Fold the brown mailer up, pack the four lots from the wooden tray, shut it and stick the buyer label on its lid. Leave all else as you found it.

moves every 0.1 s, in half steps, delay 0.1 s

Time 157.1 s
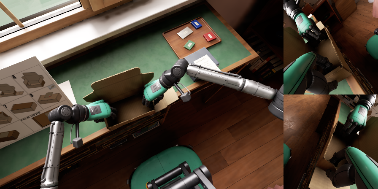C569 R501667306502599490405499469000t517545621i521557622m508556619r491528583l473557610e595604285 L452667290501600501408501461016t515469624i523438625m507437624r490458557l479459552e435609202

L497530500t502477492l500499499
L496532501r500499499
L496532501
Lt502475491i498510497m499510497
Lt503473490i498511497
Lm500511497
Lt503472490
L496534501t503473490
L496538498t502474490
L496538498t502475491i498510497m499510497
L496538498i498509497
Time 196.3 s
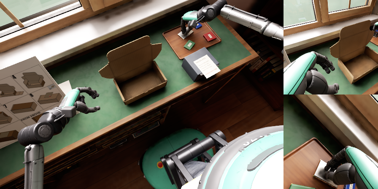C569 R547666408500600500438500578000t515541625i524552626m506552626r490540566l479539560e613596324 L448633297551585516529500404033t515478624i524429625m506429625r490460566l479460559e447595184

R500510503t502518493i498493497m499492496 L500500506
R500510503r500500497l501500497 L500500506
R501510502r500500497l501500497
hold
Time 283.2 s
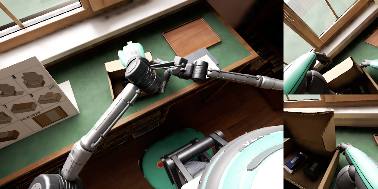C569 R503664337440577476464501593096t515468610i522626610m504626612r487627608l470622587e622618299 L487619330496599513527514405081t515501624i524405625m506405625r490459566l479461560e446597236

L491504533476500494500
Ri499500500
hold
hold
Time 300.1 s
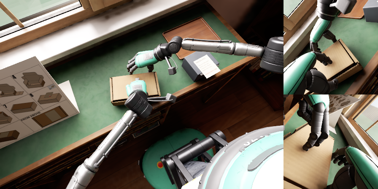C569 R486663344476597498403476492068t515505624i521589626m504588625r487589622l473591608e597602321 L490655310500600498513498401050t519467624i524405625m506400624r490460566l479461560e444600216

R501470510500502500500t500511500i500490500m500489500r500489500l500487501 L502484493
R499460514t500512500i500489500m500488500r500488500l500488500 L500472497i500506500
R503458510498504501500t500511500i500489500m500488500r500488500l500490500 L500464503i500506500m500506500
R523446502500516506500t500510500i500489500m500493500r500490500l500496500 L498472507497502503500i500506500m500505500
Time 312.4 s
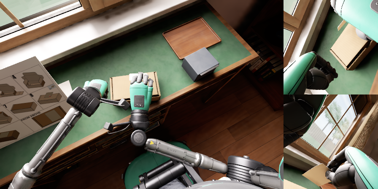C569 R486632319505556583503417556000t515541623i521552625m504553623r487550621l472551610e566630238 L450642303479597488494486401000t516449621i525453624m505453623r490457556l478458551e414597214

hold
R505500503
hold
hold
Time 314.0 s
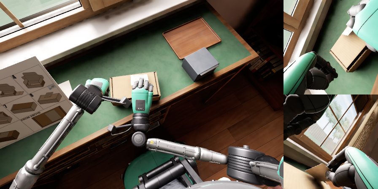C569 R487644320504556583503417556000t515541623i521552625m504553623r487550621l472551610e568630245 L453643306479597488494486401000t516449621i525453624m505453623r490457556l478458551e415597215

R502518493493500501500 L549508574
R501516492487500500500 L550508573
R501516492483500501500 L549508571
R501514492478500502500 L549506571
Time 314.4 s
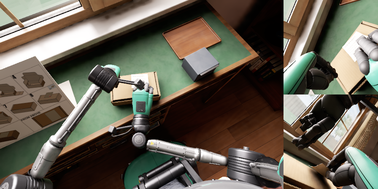C569 R487648318504561579503421561000t515541623i521552625m504553623r487550621l472551610e568630244 L463645321479597487494485401000t516449621i525453624m505453623r490457556l478458551e425599229

R502514496477500501500e502500499 L552510568
R500510497483500501500e501500504 L571520550
Re502500506 L586530527
L581534510
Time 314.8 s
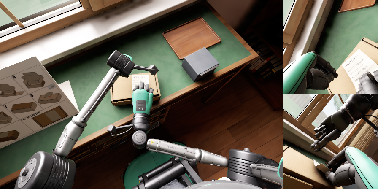C569 R487651317503571571504429571000t515541623i521552625m504552623r487551621l472551610e568630243 L475648332479597487494485401000t516449621i525453624m505453623r490457556l478458551e438597241

L558532504
L530530501
L511528501
L500518500
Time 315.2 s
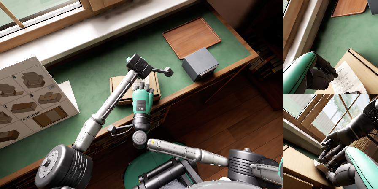C569 R487651317503571570504429571000t515541623i521552625m504552623r487551621l472551610e568630243 L485654333478597487494486401000t516449621i525453624m505453623r490457556l478458551e447599244

Li494514493
hold
hold
hold
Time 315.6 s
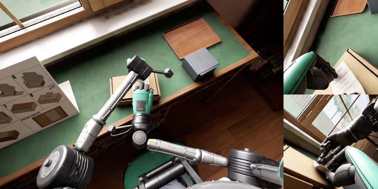C569 R487651317503571571504429571000t515541623i521552625m504552623r487551621l472551610e568630243 L485655333479597488494486401000t516449621i524454624m505454623r490457556l478458551e448600244

hold
hold
L497504500
hold
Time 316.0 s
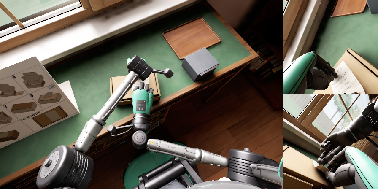C569 R487651317503571571504429571000t515541623i521552625m504552623r487551621l472551610e568630243 L485655333479597488494486401000t516449621i524454624m505454623r490457556l478458551e447600244

L497504500501500502500
hold
L497506500
hold
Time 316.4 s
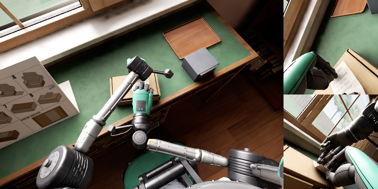C569 R487651317503571571504429571000t515541623i521552625m504552623r487551621l472551610e568630243 L485655333478597489494487401000t516449621i524454624m505454623r490457556l478458551e447600244

hold
hold
Rt500505499i500497499m500498499
R502498499t501500500i500500501m500499500
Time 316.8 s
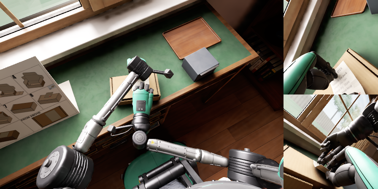C569 R487651317503571571504429571000t515541624i521552625m504552623r487551621l472551610e568630243 L485655333478597489494487401000t516449621i524454624m505454623r490457556l478458551e447600244

Rt500499500i500501500m500501500r500501500l500501500
R502498496t500498500i500502500m500502500r500502500l500502500
R504500489t499498500i500503499m500503500r500503500l500503500
R508500478t499497500i500503500m500503500r500504500l500504500
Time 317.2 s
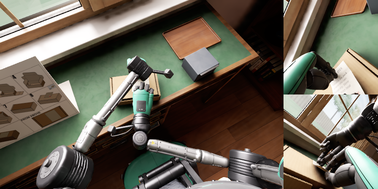C569 R487651316503571571504429571000t516539624i521554625m504554623r487552621l472552610e568630243 L485655333478597489494487401000t516449621i524454624m505454623r490457556l478458551e447600244

R508498470t499494500i500506500m500504501r500508500l499507500
R510496468t498493500i500506500m500505502r500507501l500508500
R511494470t498493500r500505501 L497504500
R514492473m500503501l501505500
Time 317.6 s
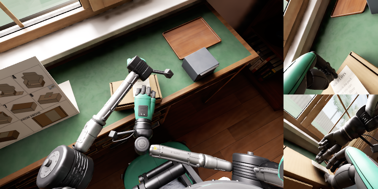C569 R489650311503571571504429571011t515533624i521560625m504559624r487560621l472560610e570630240 L485655333478597488494487401000t516449621i524453624m505454623r490457556l478458551e447600244

R515490474t499497500
R520486478 L500502500i495514492
R543474480
R568462488 L502502499i495515492
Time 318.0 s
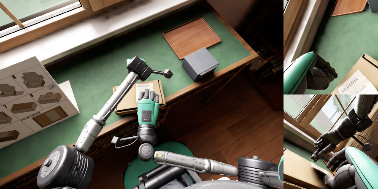C569 R494647306503571570504429571017t515529624i521561625m504561625r487561622l473564610e577630237 L485656334478597488494487401000t515449621i523453624m505453623r490457556l478458551e447600244

R585462505500496500500t499501500 L502502499
R589466525500490500500 L502504499
R589470538502486499500e608466527
R587470539502486499500t499501500e611454532 L500504500
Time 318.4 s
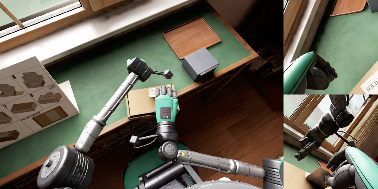C569 R509641308500571570501430571016t515530624i521561625m504561625r487561622l472564610e590627237 L485657333478597488494487401000t515449621i523453624m505453623r490457556l478458551e448601243

R586472537500486500500t500502501
R586470537500486500500 L500502500
R587472539500486500500 L500502500
R581472537502486499500 L500504500
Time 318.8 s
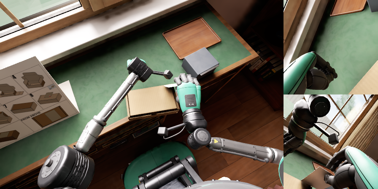C569 R526635316493571570493430571014t514532625i521561625m504561625r487561622l472564610e613616243 L485657334478597488494487401000t515449621i523453624m505453623r490457556l478458551e448601243

R552482524
R521492509500496500500 L500504500
R500498500500500500500t501500499
L499502498
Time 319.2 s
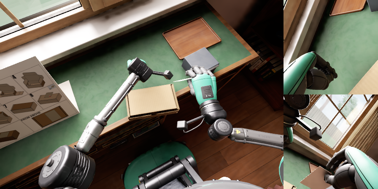C569 R535632320488571569489430570014t514532625i521561625m504561625r487561622l472564610e626603248 L485658334478597488494487401000t515449621i523453624m505453623r490457556l478458551e448601243

R500500500 L499502498
L500504500
L500504500
hold
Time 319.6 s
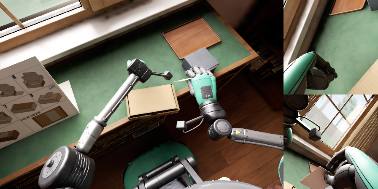C569 R535632320489571570489429570014t515532624i521561625m504561625r487561622l472564610e626603248 L485659334478597488494487401000t515449621i523453624m505453623r490457556l478458551e448601243

L500502500
L500502500
R500498503t500499500i500496500m500495500r500495500l500494500 L502484499500502500500t504480488i497511494m500509494l501500501
R501496507 L502450496499506498500t501506501i501490502m501488502r500501502
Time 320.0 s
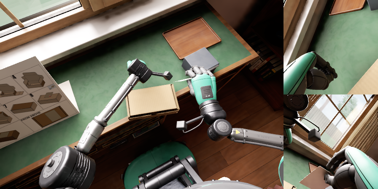C569 R535632320489571570489429570014t515532624i521561625m504561625r487561622l472564610e626603248 L485659333478597488494487401000t515449621i523453624m505454623r490457556l478458551e448601243

R503494510i500496500m500495500r500495500l500494500e503494513 L504436492500514494500t499537506i502467504m501466504r500502507l501502504
R505494512i500496500m500495500r500495500l500494499 L507456484502524490500t499548505i499459502m500462503r500502508l501502507
R503494513i500496500m500495500r500495500 L510480478501534486500t499541502i499475500m501474501r500501506
R503494513i500495500m500496500l500497500 L509488477501536486500i497485498m501485499r500500504l500501504
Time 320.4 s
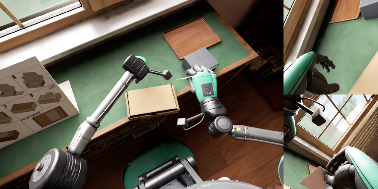C569 R536631322489571570489429570008t515531624i521555625m504554625r487554622l472555609e626602250 L486650331481598492481488402051t515485626i526419627m505420626r490460563l479461557e443600242

R503494513t500501500i500499500m500500499r500496500l500497500 L509490477501538486500l500500502
R503494513t500505499i500499499m500500499 L511492475501538486500
R503494513t501510497i500497498m500499499 L510492478501538486500
R503494513t501513496i500495498m500497499 L510490478501536486500
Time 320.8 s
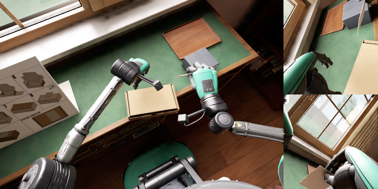C569 R536630325489571570489429570003t515534623i521552625m504552624r487549622l472551609e626602251 L489648327489599497456492411072t515497624i523409626m506410625r490460566l479461560e437601237

R503494513m500498499 L510490478500536484500
R505494512i499495498m500497499r500499500l500499500 L510490478500536484500
R505494512t500508498r500498500l500498500 L512496480500538487500e486494493
R503494513 L513504481499538493500
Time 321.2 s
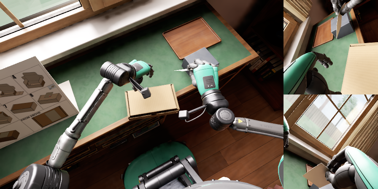C569 R537629328489571570489429570000t516539622i521551624m504551624r487548622l472550609e627600253 L492646322499600500432499427072t515497624i523409626m506409625r490460566l479461560e432601234

R503494513t501508498i500494498m500497499 L513510481499540498500
R503494513m501496499 L514510483500540500500
R503494513i500493498 L514510483500540500500
R503494513t501509497m500496498 L514510483500540500500
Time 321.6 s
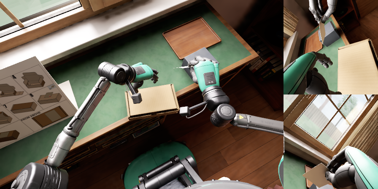C569 R537628330489571570489429570000t516539623i521551624m504550625r487547622l472549609e627600254 L494648319500600500416500446072t515497624i523409626m506409625r490460566l479461560e433600235

R505494512m500496498 L513510484500540500500
R505494512t500510497 L513510484499538498500
R503494513 L511514485499534498500
R503494513i499493497 L508520488500526500500
